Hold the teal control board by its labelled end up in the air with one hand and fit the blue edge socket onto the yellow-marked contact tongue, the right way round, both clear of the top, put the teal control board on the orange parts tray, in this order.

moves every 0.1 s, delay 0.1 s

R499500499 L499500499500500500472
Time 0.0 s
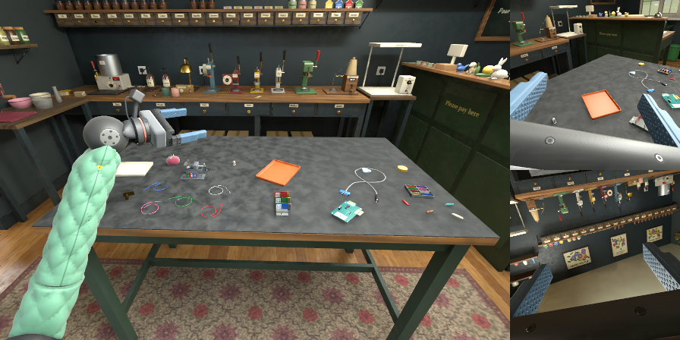C530 R661561362468507594406505468110e661645221 L456553413577507563560527424110e377648309

L505503498498500501500
L514508496495500503500
L527514493491500506500
L537518491488500508500
L545522490486499509500e516488523
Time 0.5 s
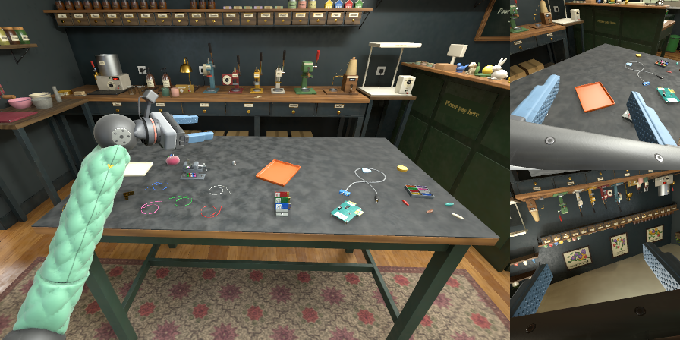C530 R661561362468507594406504468110e661645221 L465557411576518562558523422082e377647311

R499500498 L548523490487499509500e522489524
L550524489487500509500e524488525
L549523489487500509500e525488525
L548524488488499508500e529489524
R499499499 L548523488489499508500e531491522
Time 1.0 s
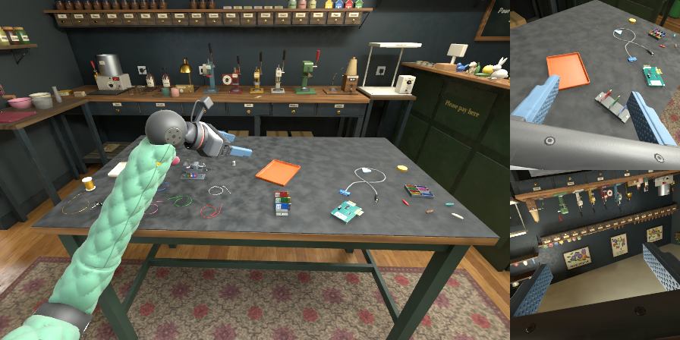C530 R661561362468507594406504468110e661645220 L491570406570545555556513418082e387641322

L549524488490499508500e534491522
L549524489490499508500e535491521
L548524489491499508500e537492519
L547523489491499507500
L547524489491499507500
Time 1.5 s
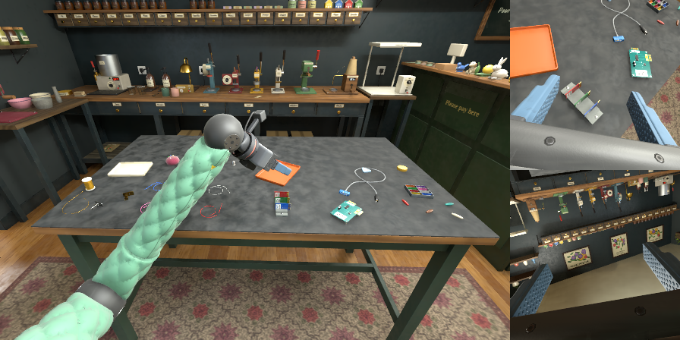C530 R660561362468507594406504468110e660645220 L517583401561564547557506418082e404638332

L547526489491498507500
L547526489492498508500e543494512
L545526489492498508500e543495510
L545528489492498507500e543495508
L544530489493497507500e532485512
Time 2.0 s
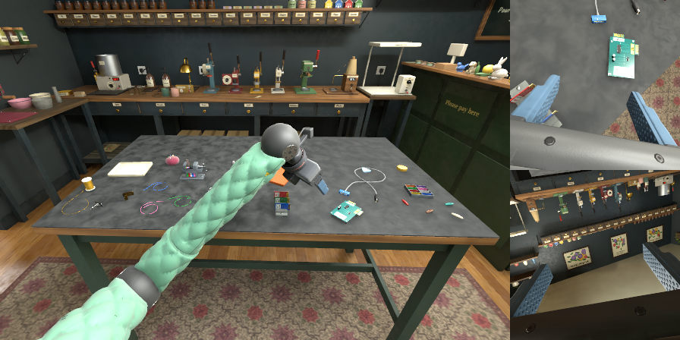C530 R660561362468507594406504468110e660645221 L543597396550578537559501419082e424635338

L540530490493496508500e525479514
L536532491493495508500e526480513
L525530493494495507500e517481512
L514525495495496506500e510484510
L504515498497497504500
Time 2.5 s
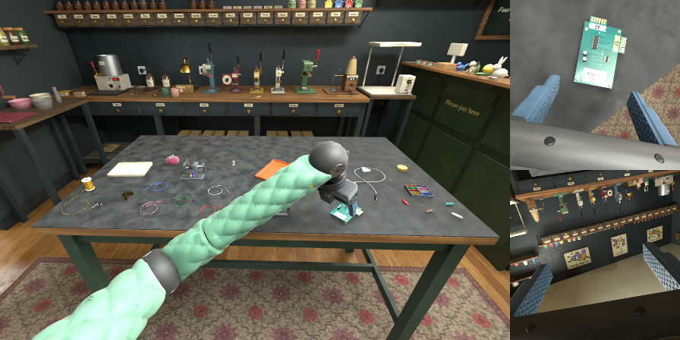C530 R660561362468507594406504468110e660645220 L561613392535589530565500424082e436628344

L500507498
L499501499
hold
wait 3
L498500498
hold
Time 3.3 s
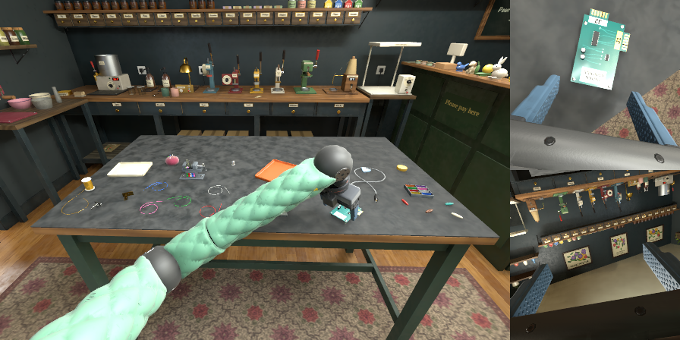C530 R660561362468507594406504468110e660645220 L562616391532590529567500426082e437626345

hold
L499501500
L501507502
L503514505
L505519506
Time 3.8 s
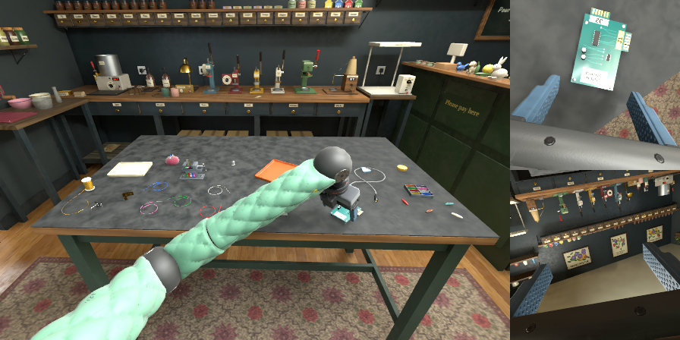C530 R660561362468507594406504468110e660645221 L563618392532590529567500426082e437626345

L505518506
L504514504
L502508502
hold
hold
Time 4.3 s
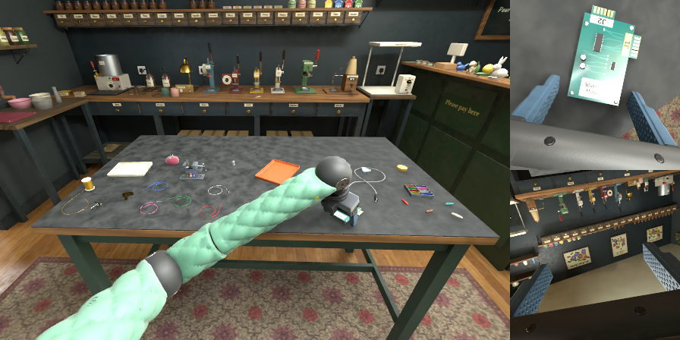C530 R660561362468507594406504468110e660645220 L565625395532590529567500426082e438628343

L499500499500500500460
L499500499500500500460
L499500499500500499460
L499500499501500499460
L499500499501500500490
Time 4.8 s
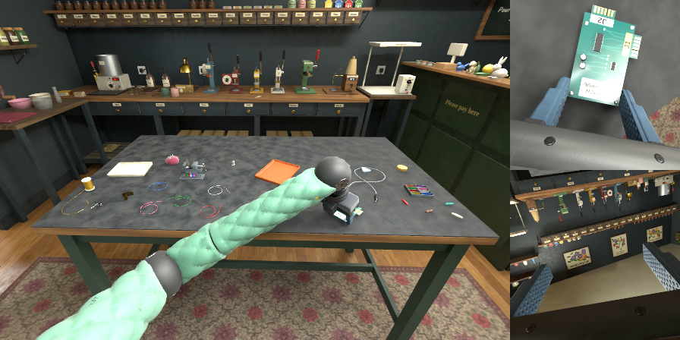C530 R660561362468507594406504468110e660645220 L565625395533590529567500426059e437629343

L499500499500500500490
L500500499500500500490
hold
hold
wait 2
R494501509500498497460 L498491500
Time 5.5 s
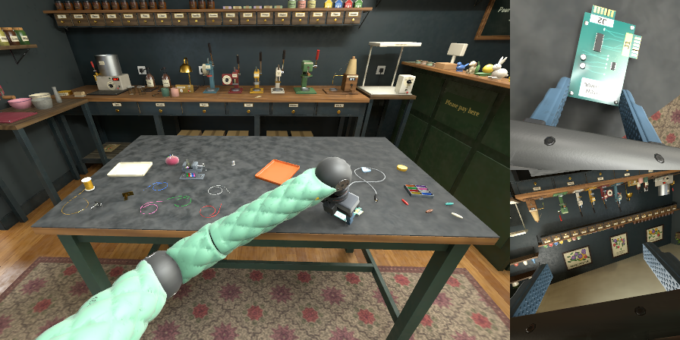C530 R660561362468507594406504468110e660645220 L565625395533590530567500426059e437629343

R489503522500495494460 L498482500499499500500
R483505534501492491460 L498479500495497498500
R480507541501490490462 L499482500491494497500e517496501
R477508545501489488500 L498480501487492496500
R476507547501489487500 L497477502485491496500e513486507
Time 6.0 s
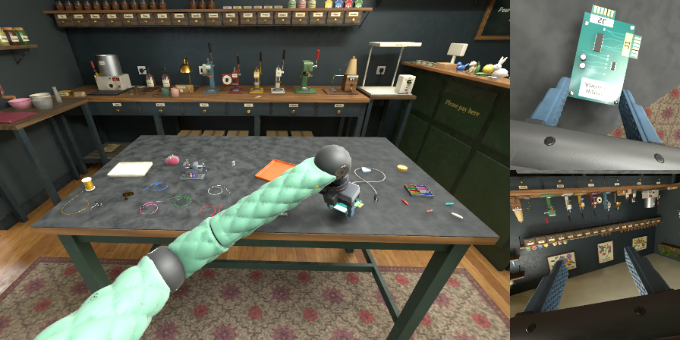C530 R654563376459511591411515458060e666638229 L565618395533591525570493429059e440626344

R476508546501489486500 L496476503485491496500e506477513
R475508545501489485500 L496474504485491495500e502473514
R475508544502488485500 L496473504485491495500e501472514
R475508543502488485500 L496473505485491495500e500472513
R478508537501490487500 L496475506486492496500e501473512
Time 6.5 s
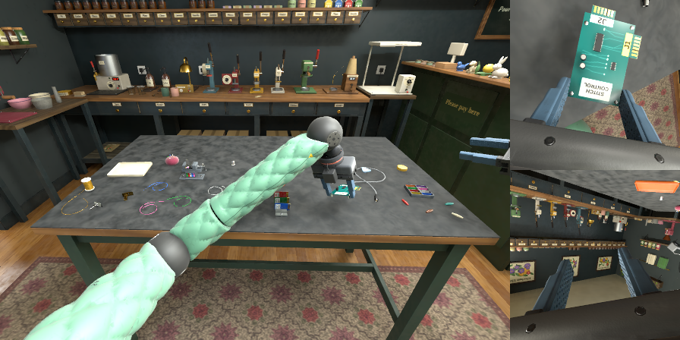C530 R641568401444522580429538441055e677620248 L563604397538592504579469448059e441616349

R480507532501491488500e513458532 L496476506488493496500e504480508
R482507527502492489500e509463529 L496479505489493496500e506486506
R484506524502493489500 L496481505489493496500e503484506
R485506521502493490500e501478531 L496482505490494497500e500480507
R485506520502493490500e497486532 L496482505491495497500e503483506
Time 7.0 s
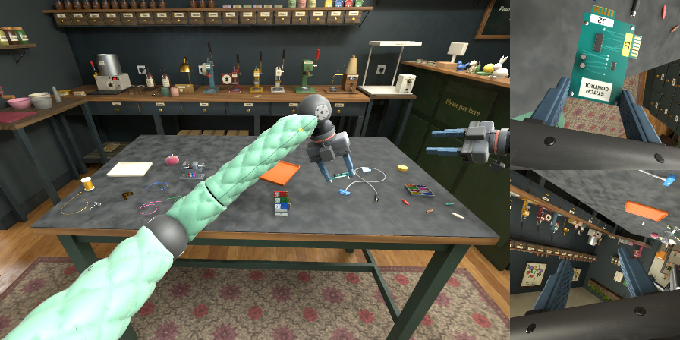C530 R630573419438533571450553432055e682601264 L561592401545588489583454468059e440607353

R485506520502493489500e491499537 L496481506491494497500e508489503
R483507521502493489500 L496479507490493497500
R482507522502492489500 L496478508489493496500
R480509524502491486500 L495475509487492496500e501478507
R477509526502490484500 L494471511485491495500e500475508
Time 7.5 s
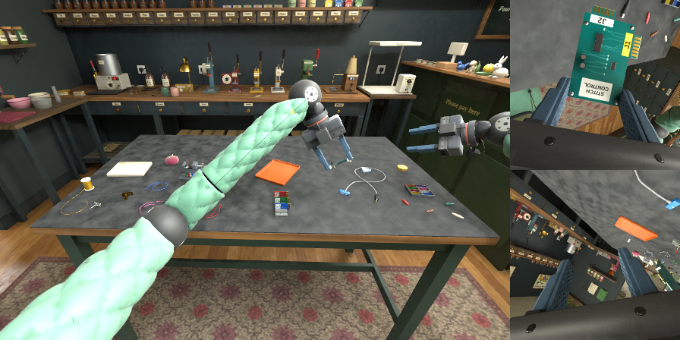C530 R623577431436543563472563428055e679599280 L560582405552583478582445487059e441601355

R476510524503490484500 L493469512484491495500
R477511521503491483500 L494471511484491495500
R478511518503491483500 L495470512485490495500
R479510516503491484500 L494471512485490495500
R478511513503491483500 L494471512485491495500
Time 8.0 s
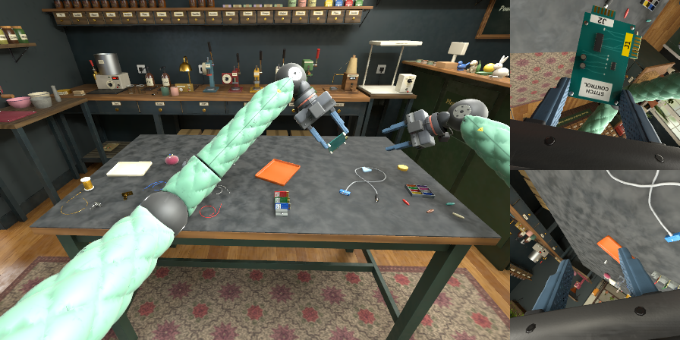C530 R611582444441560554506570429055e669600301 L557566412564569466577439519059e442593357

R479512510503491483500 L494472512485491495500
R479512508503491483500 L494472512484490495500
R480512505503492483500 L494472513484490495500e511489502
R480512502503493483500 L494474513485491496500e513490501
R480513498503493482500 L495474512485491495500
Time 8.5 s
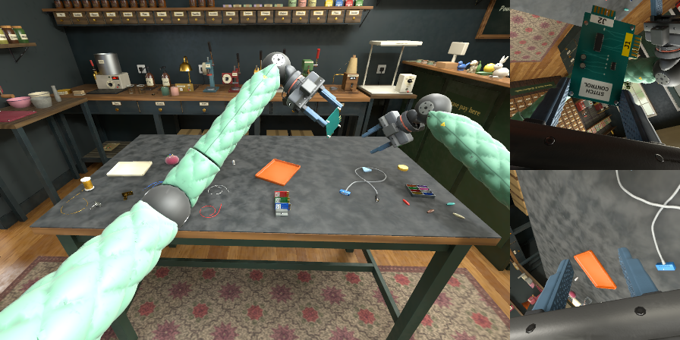C530 R600589450453574548539567437055e662599312 L555551419576552460565443550059e444589358

R481513495503493482500 L495476511485491495500
R480513491502493482500 L494477511485491496500
R481514488501493482500 L495480509487492496500
R481515484501494482500 L496485507490493496500
R482516479501495482500 L498493503495496498500
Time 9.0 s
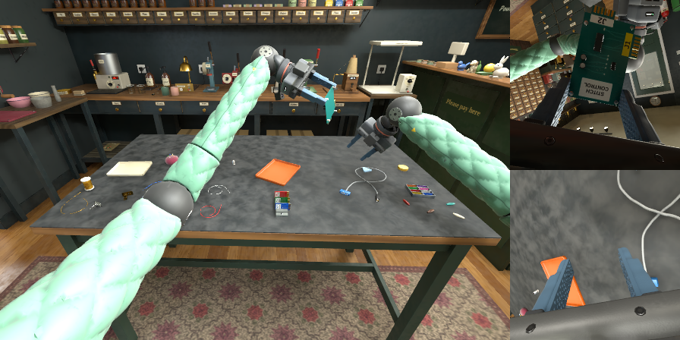C530 R590597447473584547568551447055e659596317 L552538426585535461551455573059e446587358

R483517475500496481500
R484519471498497481500
R485521468496499481500
R488522468494502482500 L498500499
R491523469493504484500
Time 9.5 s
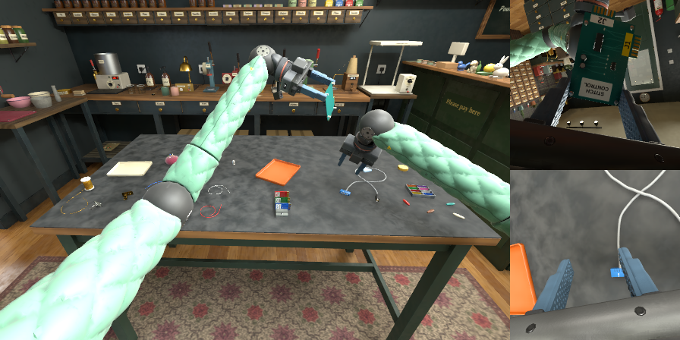C530 R581606434501590544584524451055e659595318 L552536427587532463548458577059e445587358

R494522477492505488500
R498517486492506492500
R499510493495504495500
hold
hold
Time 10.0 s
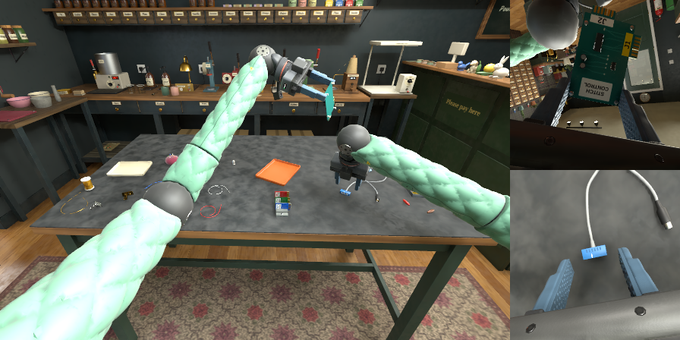C530 R579616424522592533582500443055e656596321 L552536427587532463548458577059e446587358

R499499499
L499500498
hold
R498500499 L499500498
hold
hold
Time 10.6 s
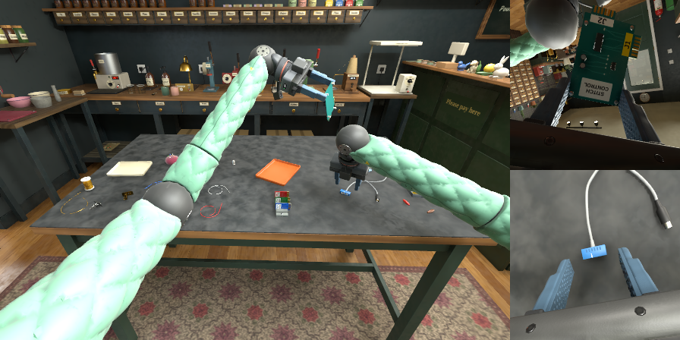C530 R579616424522592532582500443055e656596322 L552536427587532463548458577059e445587358

R501507502e494508503
R503515505
R504519507499500501500
R505518507
R503514505
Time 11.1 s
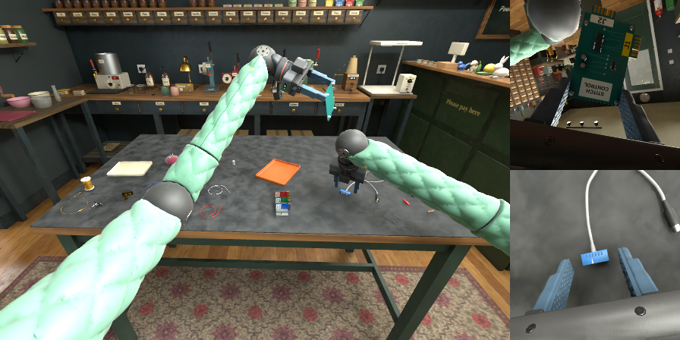C530 R580621426522592532582500443055e655598321 L552536427587532463548458577059e446587358

R501508502
R500504501
hold
hold
R499499498500500500460
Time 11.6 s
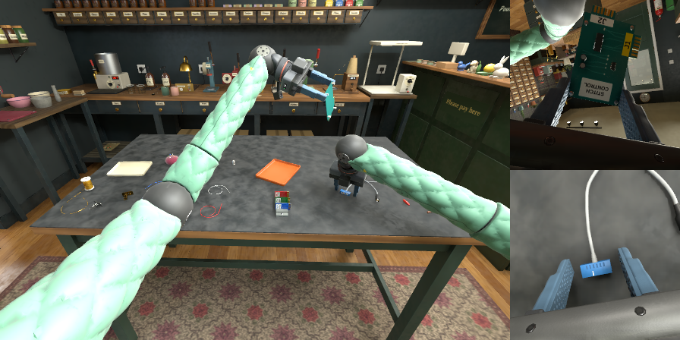C530 R581626428522592531582500443055e655599321 L552536427587532463548458577059e445587358

R499500499500500500460
R500500499501501499460
hold
R499500499500500500500
hold
R499500499500500500460
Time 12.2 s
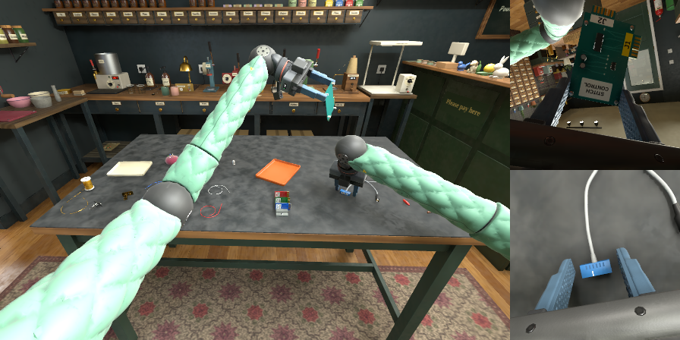C530 R581626428522592532582500443041e655600321 L552536427587532463548458577059e445587358

R499500499500500500465
hold
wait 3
R505492501
R511482504
R516472507501500501500
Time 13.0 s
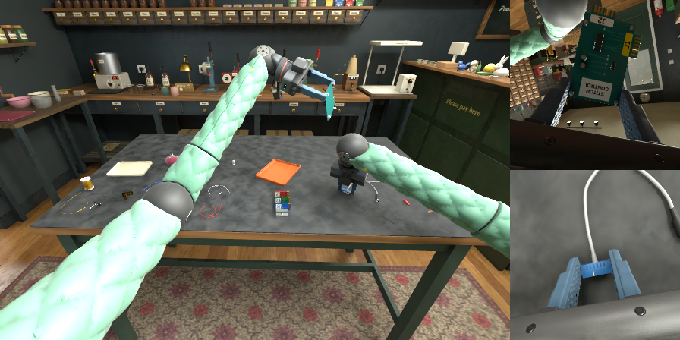C530 R584622429522592531582500443035e656598321 L552536427587532463548458577059e445587358

R519466510503499502500
R519461512506498505500
R519455515509497508500
R516452516511496510500
R513451516513496511500
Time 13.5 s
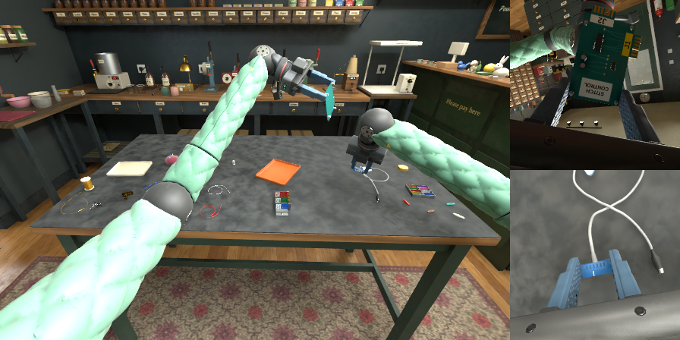C530 R593603436512590541583513446035e660591318 L552536427587532463548458577059e445587358

R507451516514496512500e504497496
R503451515514495512500
R498454514514495512500
R494456512514496513500
R490459511514496513500
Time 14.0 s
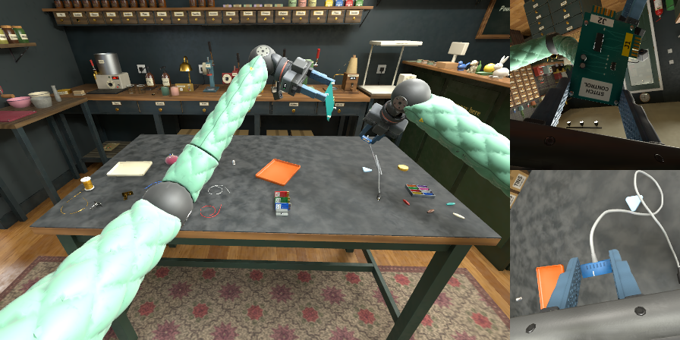C530 R595577444489578562581543460035e664587314 L552536427587532463548458577059e445587358

R487462510514495512500
R484464508514495512500
R481466506514495513500
R479470504514496513500
R478473503514496512500
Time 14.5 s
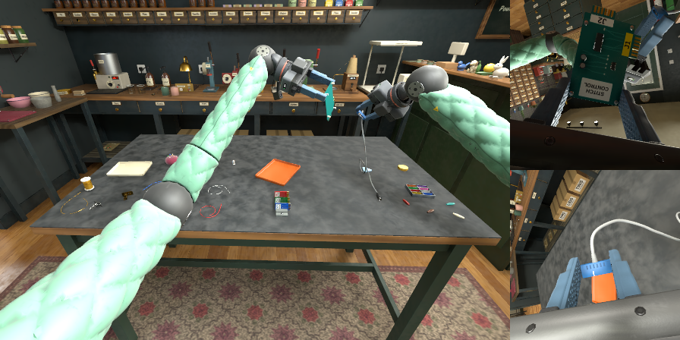C530 R588558449467555577570569481035e664589314 L552536427587532463548458577059e445587358

R477475501514495512500
R476478500514495513500
R476482498514495513500e487525505
R477484496514496512500
R477486494514496513500
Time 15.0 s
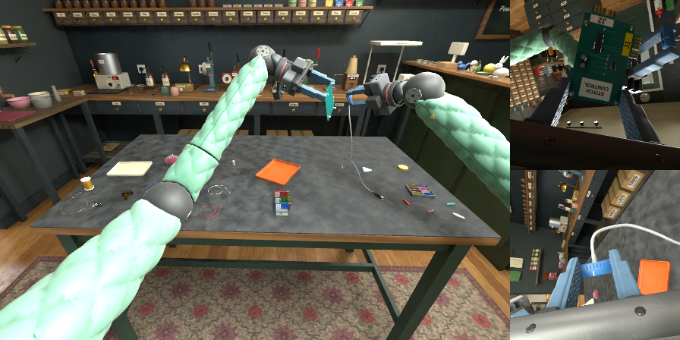C530 R576546450451525584552585505035e661598314 L552536427587532463548458577059e445587358

R477489493514495513500
R481493492513495512500
R483495491512496511500
R487499490508498507500
R489503489504499503500
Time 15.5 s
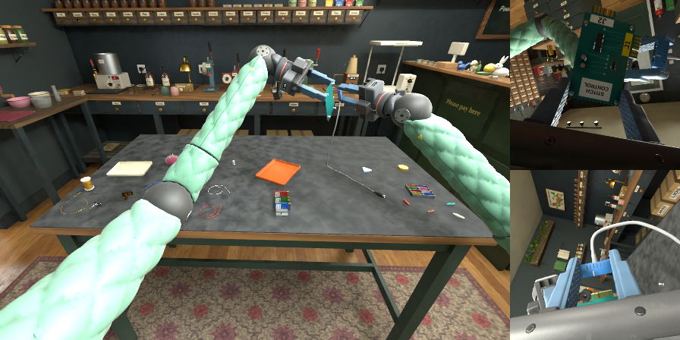C530 R566541446443495582532590528035e656611313 L552536427587532463548458577059e445587358

R492502492
hold
hold
hold
hold
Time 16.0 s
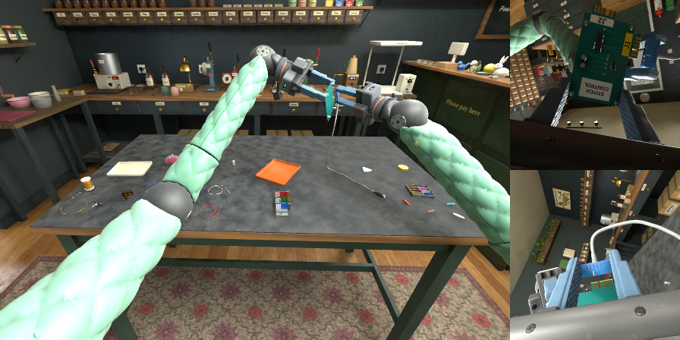C530 R564542444442492581531590530035e655615312 L552536427587532463548458577059e445587358

hold
R499500497
hold
hold
hold
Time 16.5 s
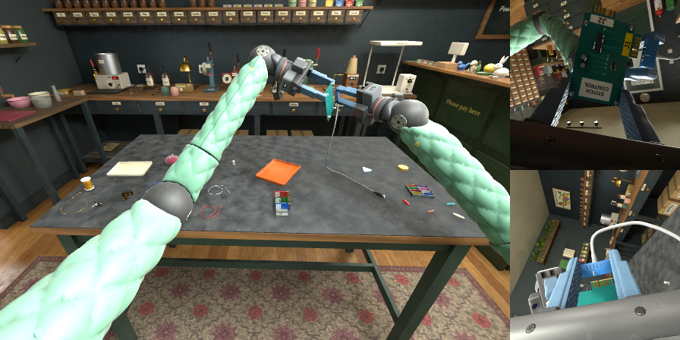C530 R564542444442492581531590530035e655615311 L552536427587532463548458577059e445587358

hold
hold
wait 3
R497501498501500501500
R495502497
R495503497501500501500
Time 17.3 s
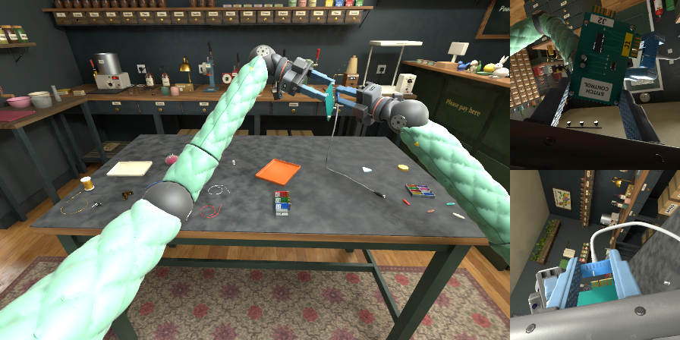C530 R564542444442492581530590531035e655615311 L552536427587532463548458577059e445587358

R496502498
hold
hold
hold
hold
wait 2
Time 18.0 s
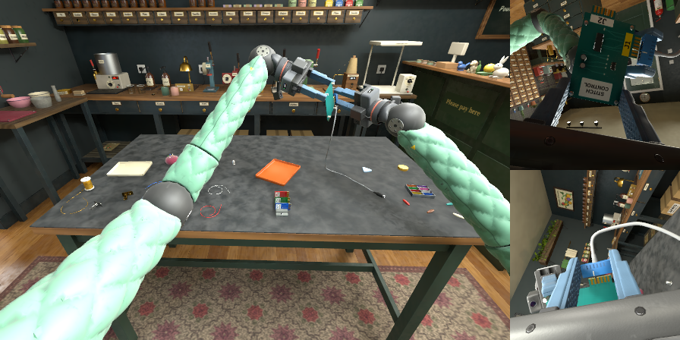C530 R563543444442490581529590531035e654617311 L552536427587532463548458577059e445587358

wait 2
R499501498501501500500
R499502498501502500500
R498502497
hold
R498501497
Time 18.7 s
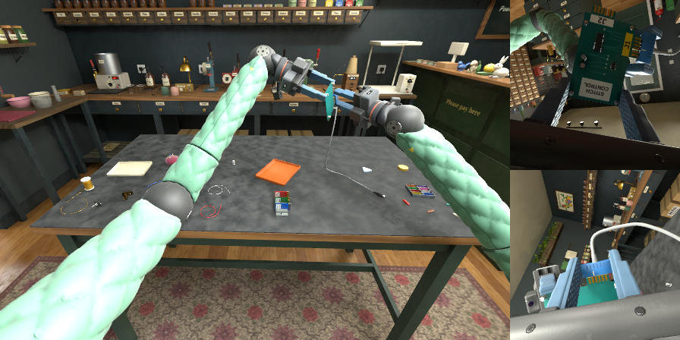C530 R563544443444490582530590532035e653619311 L552536427587532463548458577059e445587358

R498501496
R497501496
R496502495
R495503493
R494504491
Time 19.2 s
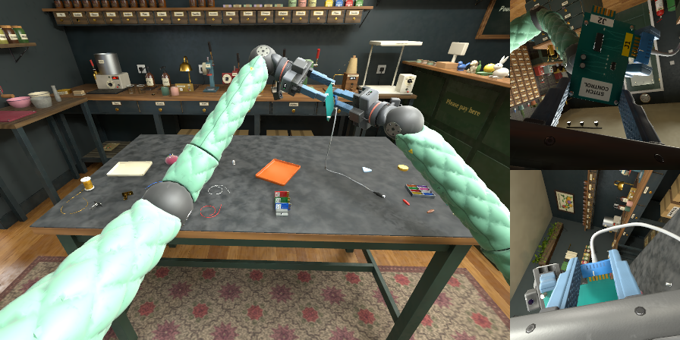C530 R562544443444489582530590532035e652620311 L552536427587532462549459577059e445587358

R493505489
R492505489
R493503491
hold
R495501495
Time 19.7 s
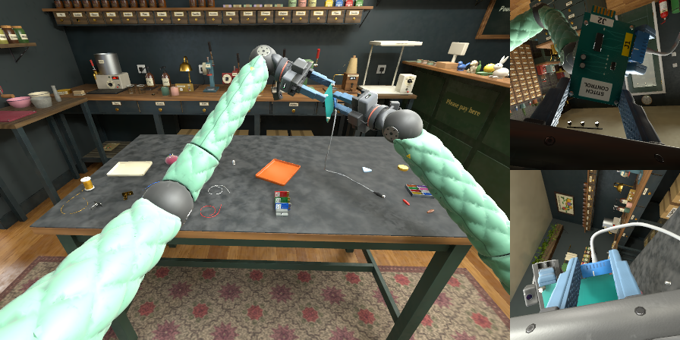C530 R561546440446489583530590531035e651623310 L552537426586533460551461577059e446587358

R497499498
R500498501
R501497502
R501498501
R500499500
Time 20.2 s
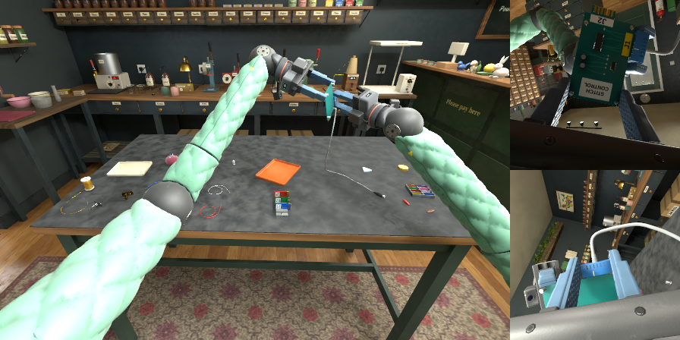C530 R562545442444489582530590532035e653620310 L552536427587532463548458577059e445587358

hold
hold
R499500499500500500516
R499500498
hold
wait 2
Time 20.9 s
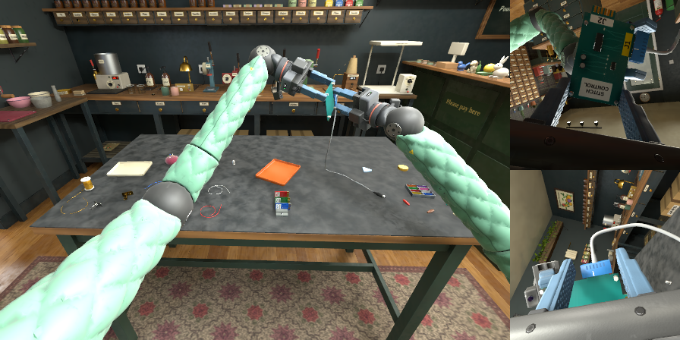C530 R562545442444490582530590532051e653619310 L552536427587532463548458577059e445587358

hold
hold
R502501492
R507502485
R512505479
R513509476 L499501498501500500500
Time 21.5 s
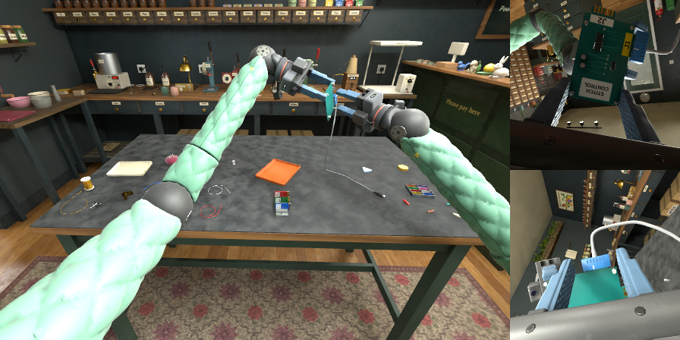C530 R564545438444490582530590532051e655620307 L552536427587532463548458577059e445587358

R506513483500500500500 L496507501505502502500
R498516493 L491515504509504505500
R495510499 L487521507512506508500
L485525508515507509500
R499500498 L486526507516507509500
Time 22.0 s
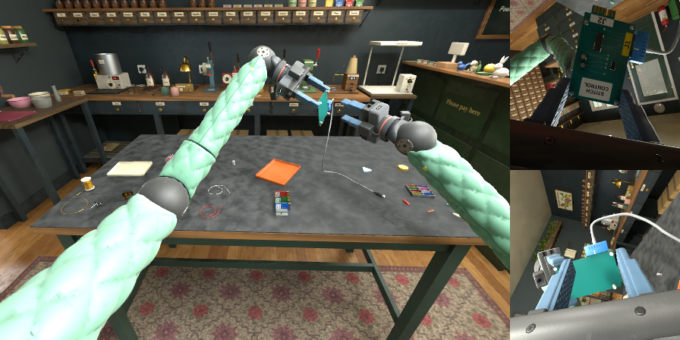C530 R566551433444490582530590531051e659622299 L549543430581544463557452567059e443584359

L486529507516507509500e500488502
L485529509516507509500e500488502
L484529510516507510500e498487502
L483530511516506510500e498490502
L483531511516506509500e497493502
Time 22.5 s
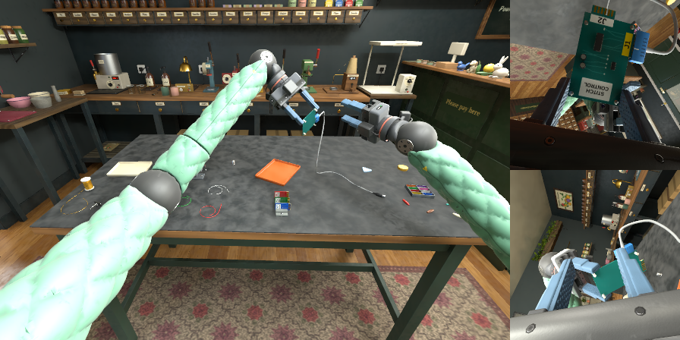C530 R566551433444490582530590532051e659621299 L541559435567568469573447543059e439580360

L483532511516507509500
L483532511516507510500
L485532510516507510500
L485531511516507509500
L484531511516507509500
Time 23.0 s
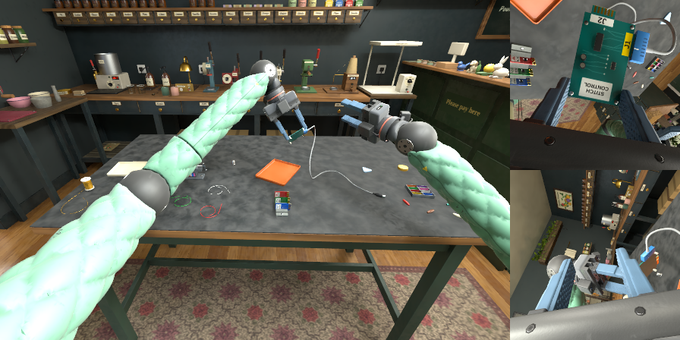C530 R566551433444490582530590532051e660622299 L533576442550585484586452518059e432580360

L484531511516507509500
L485531511516507509500
L487530510516507509500
L487529510516506509500
L488528509516506509500e495509498
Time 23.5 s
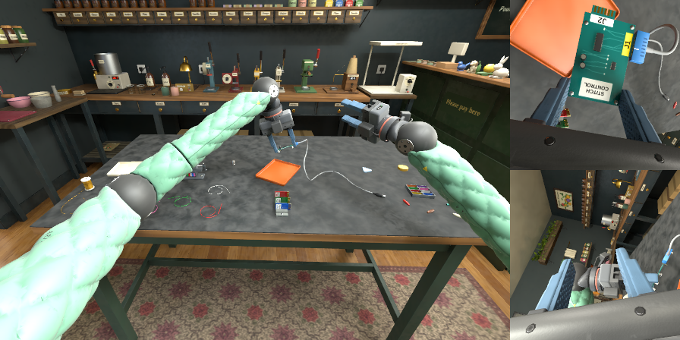C530 R566551433444490582530590532051e660622299 L525593448534594505594466493059e424582359

L488528508516507509500
L489528508516507509500
L490525508515507509500
L491524507515507509500
L494521505514506507500
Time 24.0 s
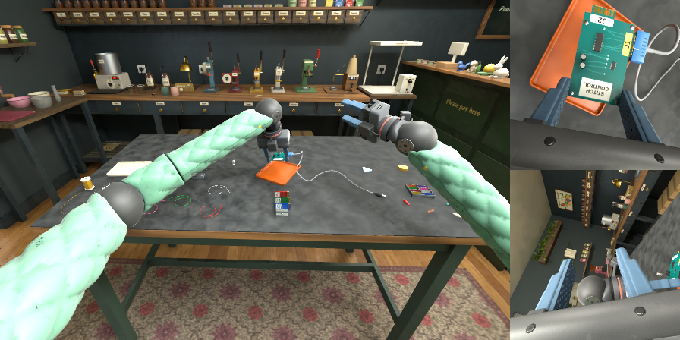C530 R566551433444490582530590532051e660621299 L520608454520594529596488474059e416587357

L495519503512505506500
L496519502507503504500
L498519501
L499512500
hold
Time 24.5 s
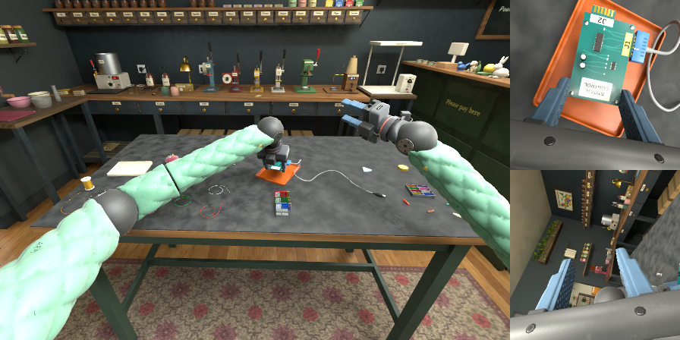C530 R567551433444490582530590532051e660621299 L518618456515590541594499467059e412591355

L499500498
hold
L499501499
L498506499
L498510499
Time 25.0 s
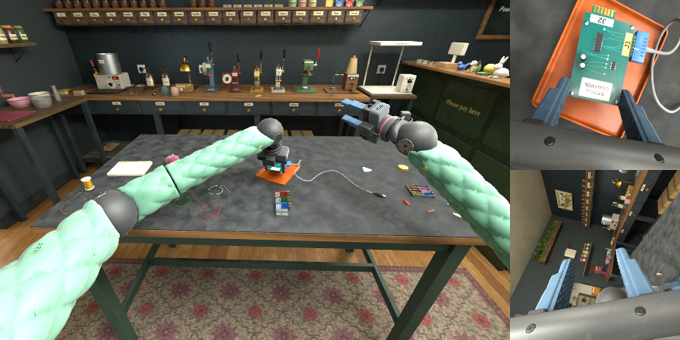C530 R566551433444490582530590532051e660621299 L518619456515590541594499467059e412591355

L498511499
L498510499
L499507498
L499504499
hold
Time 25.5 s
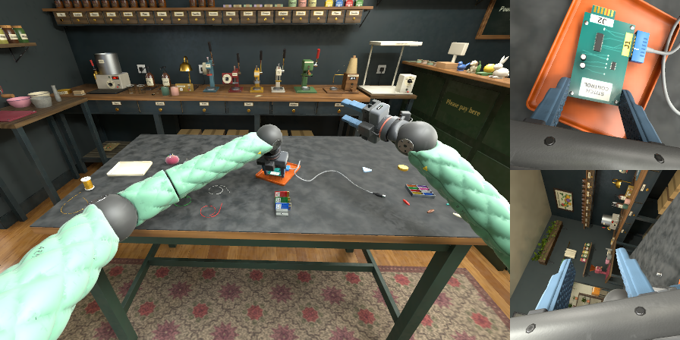C530 R566551433444490582530590532051e660621299 L518624455515590541594499467059e412594354

L499501499500499500517
hold
hold
hold
hold
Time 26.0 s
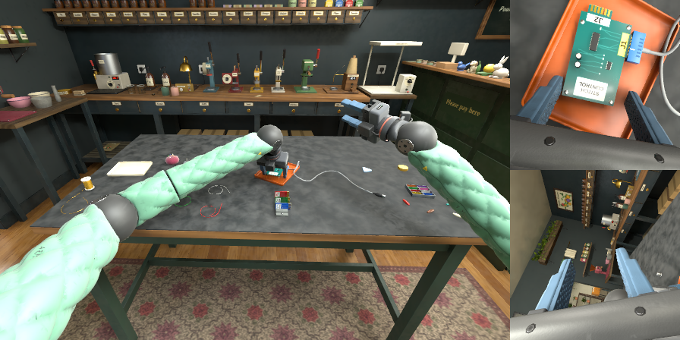C530 R566551433444490582530590532051e660621299 L518624456514590541595500468076e412594354

hold
L499490498
L498479497
L498466494
L497459490
L495455488
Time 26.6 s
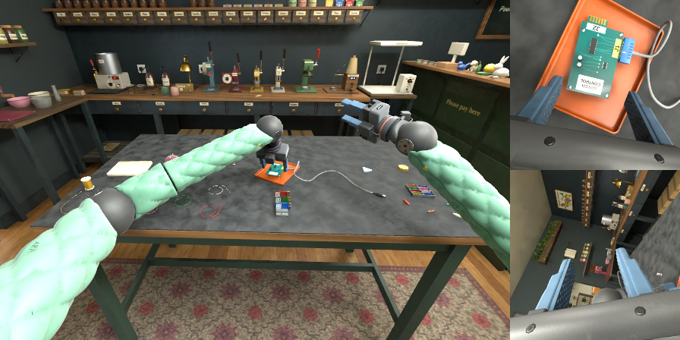C530 R566551433444490582530590532051e660621299 L517614454514590541595499468076e411590355

L494456487
L495462488
L496471489
L497486493
L499494498
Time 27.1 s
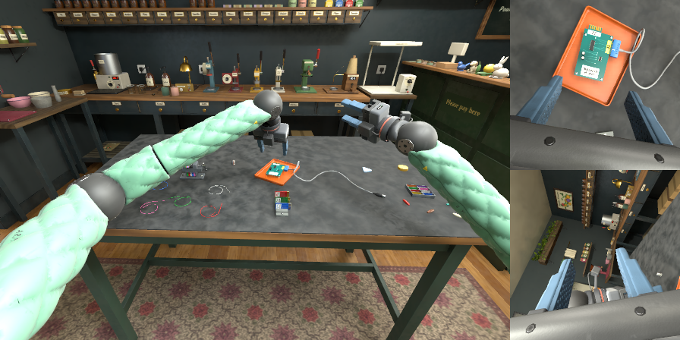C530 R567551433444490582530590532051e660621299 L515594448514590541595499468076e407580357

hold
L499500499
hold
hold
hold
